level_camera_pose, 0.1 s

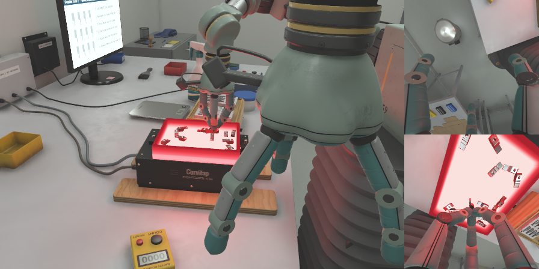R 41 339 745, 0 100 0, 15 0 99, 0, tips 0 -7 147, 7 6 147, -6 4 146. L 90 191 231, 0 100 0, 5 0 100, 142, tips 0 82 147, 71 -41 147, -71 -41 147. Base. Camera 517, 1 45 89, 100 -2 0
R510585436500600500515500599000t500500500i500500500m500500500 L522548308500600500505500600142t500500500i500500500m500500500 B500500500

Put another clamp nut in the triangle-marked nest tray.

R510578444500600500542500591000t500511494i486490490m513492491 L523548308500600500505500600142
